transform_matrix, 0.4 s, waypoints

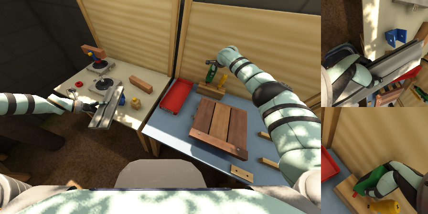R 697 -346 997, -1 1 -100, 95 -32 -1, 36, tips 13 14 104, 18 62 105, 4 63 105. L 438 285 989, 37 -93 -2, 4 0 100, 15, tips 13 -25 104, 19 -53 105, 4 -53 106. Base. Head 0 52. Camera 92 1 1457, 58 0 -82, 0 -100 0
right matrix: 0.321 0.947 -0.009 0.697 0.947 -0.321 0.008 -0.346 0.005 -0.011 -1.000 0.997; gripper: 0.036; thumb: 0.013 0.014 0.104; index: 0.018 0.062 0.105; middle: 0.004 0.063 0.105
left matrix: 0.928 0.044 0.369 0.438 0.370 -0.005 -0.929 0.285 -0.040 0.999 -0.021 0.989; gripper: 0.015; thumb: 0.013 -0.025 0.104; index: 0.019 -0.053 0.105; middle: 0.004 -0.053 0.106
base: 0.000 0.000 0.000
head: -0.001 0.908

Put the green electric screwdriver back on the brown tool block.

right matrix: 0.321 0.947 -0.009 0.697 0.947 -0.321 0.009 -0.347 0.005 -0.011 -1.000 0.998; gripper: 0.023; index: 0.018 0.062 0.106; middle: 0.003 0.063 0.106
left matrix: 0.928 0.044 0.369 0.437 0.370 -0.003 -0.929 0.285 -0.040 0.999 -0.019 0.990; gripper: 0.000; thumb: 0.017 -0.053 0.091; index: 0.016 -0.030 0.094; middle: 0.004 -0.044 0.101
head: 0.001 0.906
